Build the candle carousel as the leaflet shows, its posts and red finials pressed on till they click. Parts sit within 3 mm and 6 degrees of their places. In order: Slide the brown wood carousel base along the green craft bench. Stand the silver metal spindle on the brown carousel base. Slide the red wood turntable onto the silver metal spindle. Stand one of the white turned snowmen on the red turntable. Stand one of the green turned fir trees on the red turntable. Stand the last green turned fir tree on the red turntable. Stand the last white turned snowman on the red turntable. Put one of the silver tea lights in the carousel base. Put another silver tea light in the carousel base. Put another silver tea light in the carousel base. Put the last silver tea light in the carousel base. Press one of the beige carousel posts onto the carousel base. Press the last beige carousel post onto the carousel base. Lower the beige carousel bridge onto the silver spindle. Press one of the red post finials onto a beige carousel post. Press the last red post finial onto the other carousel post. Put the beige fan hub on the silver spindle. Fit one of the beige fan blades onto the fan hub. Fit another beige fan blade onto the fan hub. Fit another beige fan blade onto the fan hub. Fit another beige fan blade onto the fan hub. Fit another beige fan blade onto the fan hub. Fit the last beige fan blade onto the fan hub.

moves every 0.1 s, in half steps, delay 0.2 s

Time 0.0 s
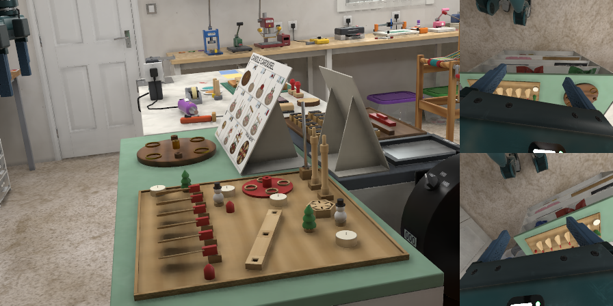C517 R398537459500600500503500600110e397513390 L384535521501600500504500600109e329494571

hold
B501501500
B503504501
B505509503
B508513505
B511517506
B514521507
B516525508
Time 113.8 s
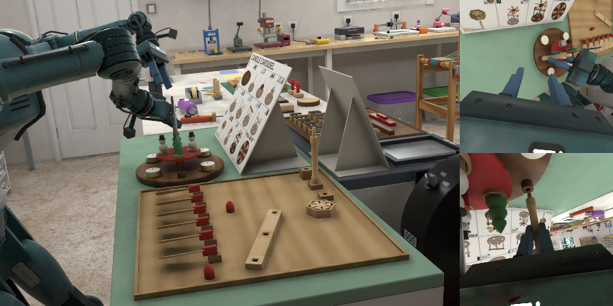C517 R457587602549559564420500560013e444524499 L450561628532582453467463413048e359532657

R500512500
R500514500
R500516500
R500520500
R500522500
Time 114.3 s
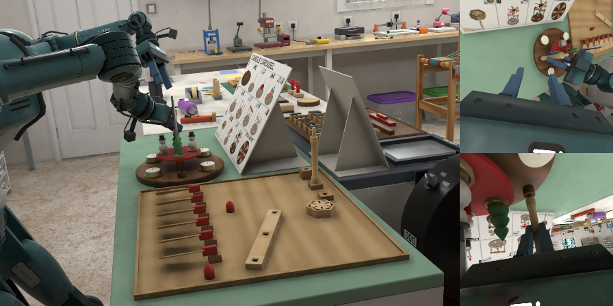C517 R458591602549560564421500561013e444526499 L450561628532582453467463413048e359532657

R500516500
R500514500
hold
hold
R500508500
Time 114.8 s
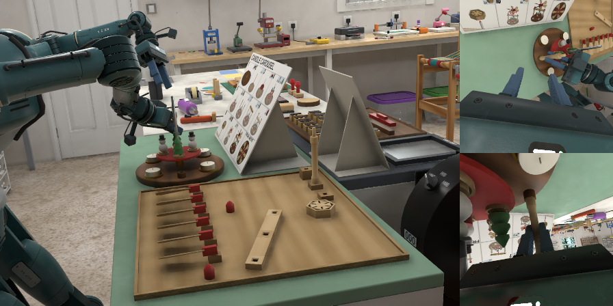C517 R457592602549559564421500561013e444528499 L450561628532582453467463413048e359532657

R500504500
R500500500
Re497492505
R500498500
hold
hold
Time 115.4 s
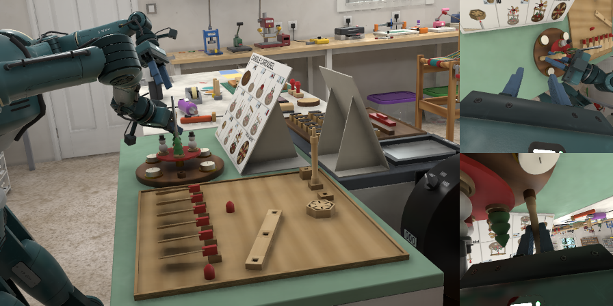C517 R458592602549559564421500561013e443527500 L450561628532582453467463413048e359532657

R500500500
R500502500499500502517
hold
hold
hold
hold
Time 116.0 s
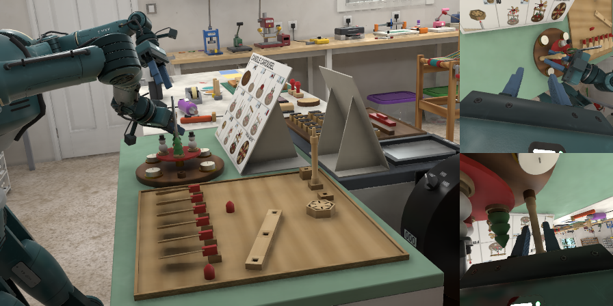C517 R458592602549560564421499561030e443527500 L450561628532582453467463413048e359532657

hold
R490488485
R478472469500500500508
R468458450500504500500
R467450436499508502500
R476450420496510503500
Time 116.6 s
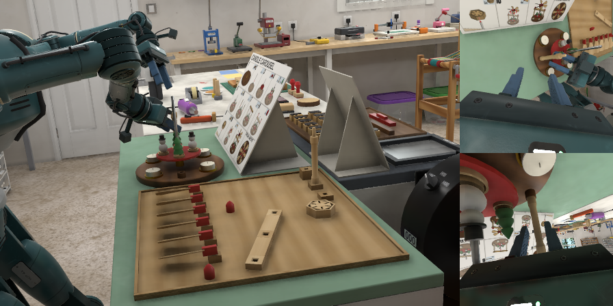C517 R453587595549560563421499562038e445522495 L450561628532582453467463413048e359532657

R492456408496514503500
R514468402496518503500
R534480402497520505500
R553494406497520505500
R566502411496522503500
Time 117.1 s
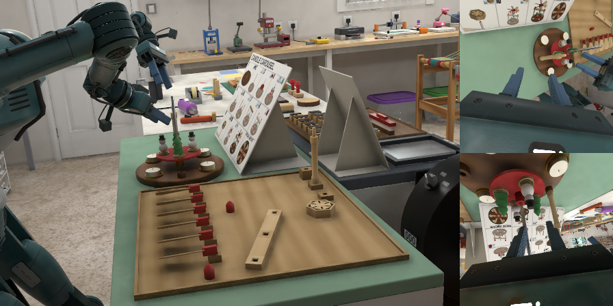C517 R454577571556563555430499572038e447511477 L450561628532582452467463413048e359532657

R576508419496524503500e500492438
R580510423497524501500
R586508429498524499500
R588508433498524499500
R593510437498524499500
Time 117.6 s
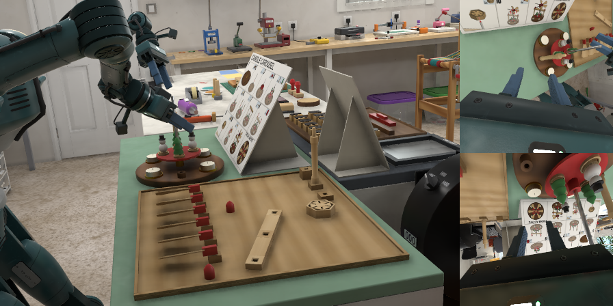C517 R474578550565564541447500585038e448510460 L450561628532582453467463413048e359532657

R594508443500524500500
R596508448501524498500
R598508452500522496500
R600508457500520496500e504516500
R600510460500520496500e506514510
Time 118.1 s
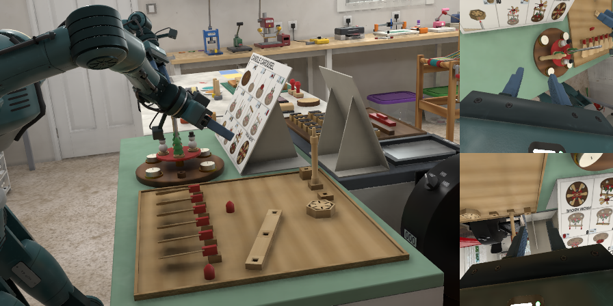C517 R500581535573564525467500594038e448514453 L450561628532582453467463413048e359532657

R600516464503520495500
R599520471503518495500
R595528478500514496500
R587530484500512496500
R566528493
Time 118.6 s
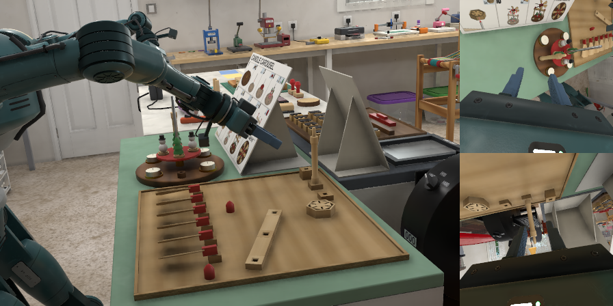C517 R527585526579560513483500599038e450521458 L450561628532582453467463413048e359532657

R541522500501502498500
R519512504
hold
hold
hold
